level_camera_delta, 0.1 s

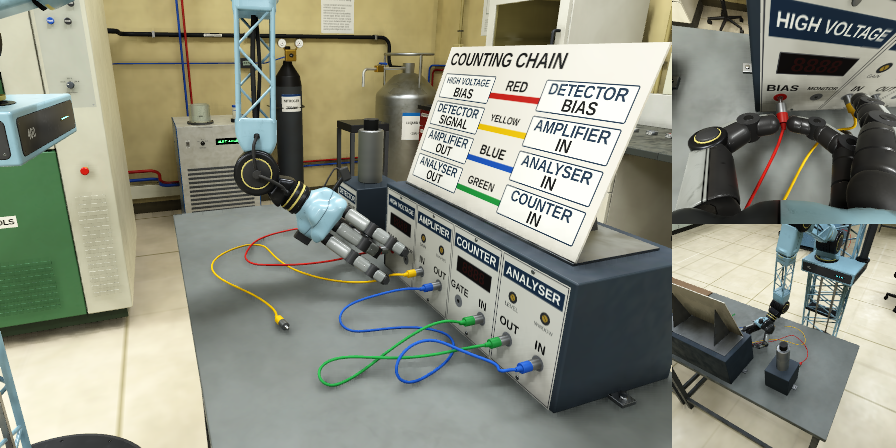R 78 366 881, 81 59 6, 19 -15 -97, 8, tips 0 -18 158, 30 95 176, 0 13 161, -30 95 176. Camera 418, 0 33 94, 100 0 0

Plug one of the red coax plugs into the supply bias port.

R510501503500500500492t500514492i500500500m500476484r500500500
